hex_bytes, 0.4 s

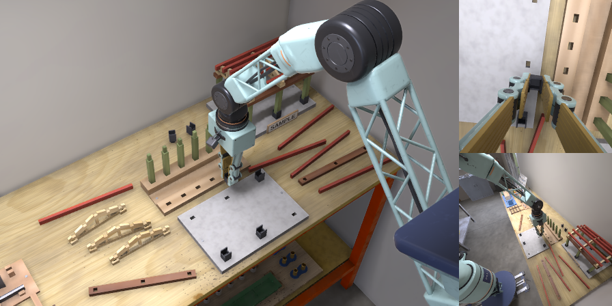R 35 1300 1061, 0 100 2, -58 -1 81, 21. Base. Camera 1379, 2 75 66, 100 -3 0

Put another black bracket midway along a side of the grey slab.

8C37369127FE8007DAFFF800800800
